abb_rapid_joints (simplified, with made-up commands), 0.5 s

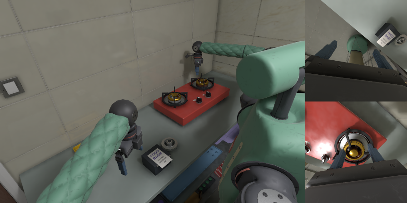R joints 72 102 -73 89 94 -90 -31, 482 -920 203, -1 2 -100, 32 -95 -2, 68. L joints 99 51 -78 138 107 -98 89, 486 145 319, 0 0 -100, 0 -100 0, 110. Torso joints 635. Base. Camera 193 521 863, 38 -75 -54, -91 -40 -7
T_ROB_R: MoveAbsJ [72.3,102.2,-73.2,89.5,94.5,-90.1,-30.9], v10, fine, tool0;
T_ROB_R: g_MoveTo 67.9;
T_ROB_L: MoveAbsJ [98.5,51.1,-78.1,138.0,107.3,-98.2,88.8], v10, fine, tool0;
T_ROB_L: g_MoveTo 110.0;
Set_torso [635.4];
Set_base [0.0,0.0,0.0];

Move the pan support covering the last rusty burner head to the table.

T_ROB_R: MoveAbsJ [70.9,103.4,-74.2,83.6,95.1,-87.8,-38.0], v150, fine, tool0;
T_ROB_L: MoveAbsJ [98.5,51.1,-78.1,138.0,107.3,-98.2,88.7], v10, fine, tool0;
